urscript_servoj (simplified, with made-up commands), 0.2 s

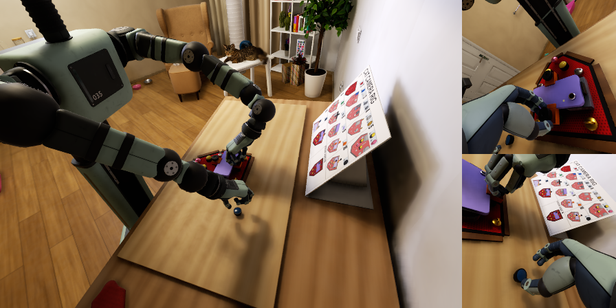R joints 106 23 31 86 4 -1 -60, 580 -127 65, -1 1 -100, 77 64 0, 35, tips 13 16 105, 20 63 105, 5 63 105, -8 34 55. L joints 88 -3 21 34 -26 -80 -110, 530 41 69, 0 0 -100, 79 62 1, 18, tips 11 -25 104, 20 -56 105, 5 -55 105, -8 -35 48. Torso joints 775. Base. Camera 743 -468 590, -31 68 -66, 94 32 -11
right: servoj([1.8450, 0.3968, 0.5406, 1.5010, 0.0757, -0.0108, -1.0545])
right: rq_move(145)
right: set_thumb([0.013, 0.016, 0.105])
right: set_index([0.020, 0.063, 0.105])
right: set_middle([0.005, 0.063, 0.105])
right: set_ring([-0.008, 0.034, 0.055])
left: servoj([1.5407, -0.0601, 0.3664, 0.5927, -0.4481, -1.3934, -1.9139])
left: rq_move(197)
left: set_thumb([0.011, -0.025, 0.104])
left: set_index([0.020, -0.056, 0.105])
left: set_middle([0.005, -0.055, 0.105])
left: set_ring([-0.008, -0.035, 0.048])
set_torso([0.775])
set_base([0.000, 0.000, 0.0000])

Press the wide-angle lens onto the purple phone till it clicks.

right: servoj([1.8459, 0.3968, 0.5407, 1.5026, 0.0762, -0.0096, -1.0542])
right: rq_move(146)
right: set_ring([-0.009, 0.034, 0.055])
left: servoj([1.6929, 0.0333, 0.3302, 0.9420, -0.4495, -1.0192, -1.6844])
left: rq_move(195)
left: set_thumb([0.013, -0.025, 0.104])
left: set_index([0.020, -0.057, 0.105])
left: set_middle([0.005, -0.056, 0.105])
left: set_ring([-0.008, -0.035, 0.047])
set_base([0.000, 0.000, -0.0002])
